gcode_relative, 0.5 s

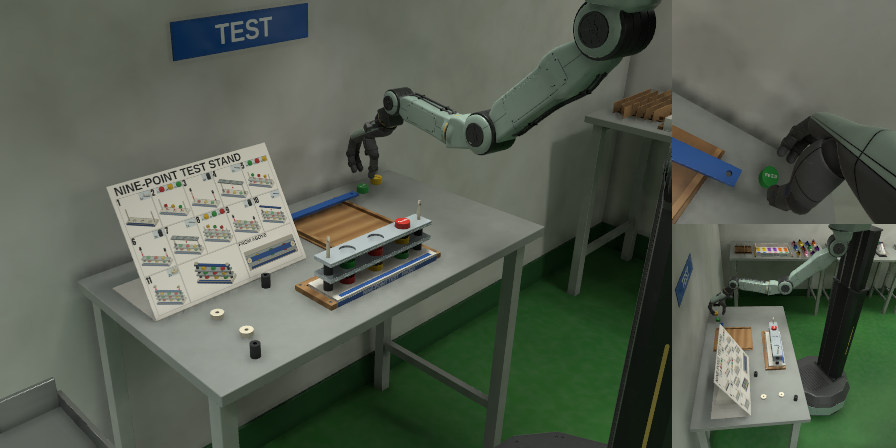R 720 -400 74, 0 1 -100, 85 -53 -1, 46, tips 19 24 149, 31 89 150, 8 89 150, -13 49 79. Base. Camera 25 1521 863, 34 -84 -43, -93 -38 0

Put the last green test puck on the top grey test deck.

G91 G1 X4.0 Y-6.0 Z-9.1
